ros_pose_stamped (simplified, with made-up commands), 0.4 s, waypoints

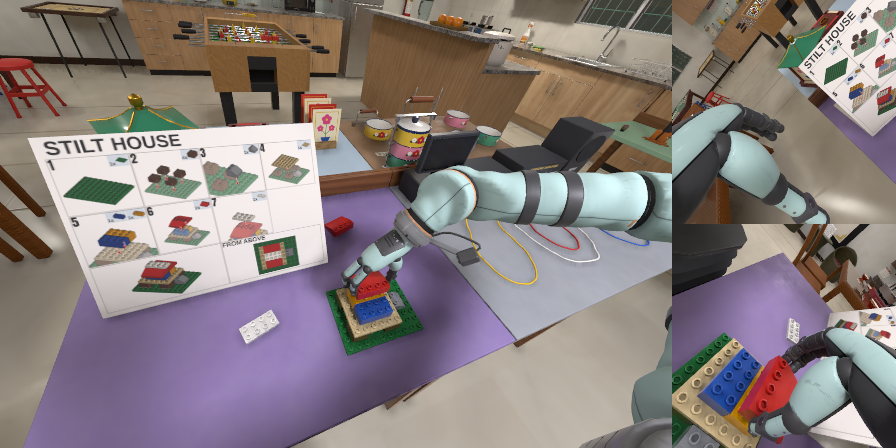R 417 -211 865, -1 0 -100, 2 100 0, 58, tips 12 3 105, 17 73 105, 3 74 105. L 395 337 1154, 0 0 -100, -100 0 0, 81, tips 13 10 103, 18 -89 104, 3 -90 105. Base. Head -21 29. Camera 224 -32 1243, 65 -31 -69, -34 -93 10
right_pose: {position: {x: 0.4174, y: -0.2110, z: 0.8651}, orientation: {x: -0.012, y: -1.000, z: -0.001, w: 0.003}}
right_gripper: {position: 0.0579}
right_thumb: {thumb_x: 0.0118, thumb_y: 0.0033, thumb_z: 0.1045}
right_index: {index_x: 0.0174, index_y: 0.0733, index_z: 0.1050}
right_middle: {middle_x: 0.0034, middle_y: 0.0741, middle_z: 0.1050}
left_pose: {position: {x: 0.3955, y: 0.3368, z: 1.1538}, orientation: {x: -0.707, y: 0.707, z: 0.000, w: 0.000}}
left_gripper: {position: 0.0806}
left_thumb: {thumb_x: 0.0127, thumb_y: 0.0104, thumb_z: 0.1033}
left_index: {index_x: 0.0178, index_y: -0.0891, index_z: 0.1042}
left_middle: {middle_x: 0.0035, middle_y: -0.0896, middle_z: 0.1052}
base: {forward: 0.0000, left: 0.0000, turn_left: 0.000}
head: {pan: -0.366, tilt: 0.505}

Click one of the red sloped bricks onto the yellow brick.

right_pose: {position: {x: 0.4180, y: -0.2097, z: 0.8595}, orientation: {x: -0.016, y: -1.000, z: 0.002, w: 0.004}}
right_gripper: {position: 0.0435}
right_thumb: {thumb_x: 0.0129, thumb_y: 0.0302, thumb_z: 0.1015}
right_index: {index_x: 0.0173, index_y: 0.0564, index_z: 0.1037}
right_middle: {middle_x: 0.0032, middle_y: 0.0651, middle_z: 0.1039}
left_pose: {position: {x: 0.3954, y: 0.3367, z: 1.1541}, orientation: {x: -0.707, y: 0.707, z: 0.000, w: 0.000}}
head: {pan: -0.364, tilt: 0.505}
